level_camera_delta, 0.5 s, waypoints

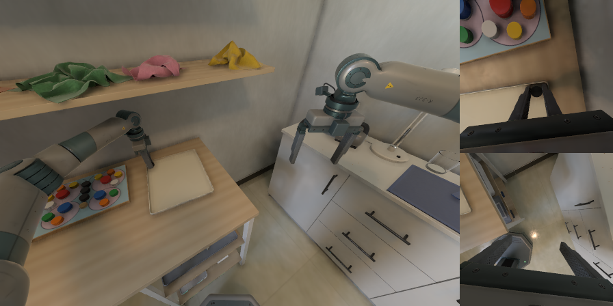R 277 345 371, 0 100 0, 100 0 -1, 128. L -419 565 574, 0 100 0, -41 0 91, 30. Base. Camera 585, 0 65 76, 100 0 0

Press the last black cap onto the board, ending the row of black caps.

R500500500500500500500 L485462477500512500470 B500500500
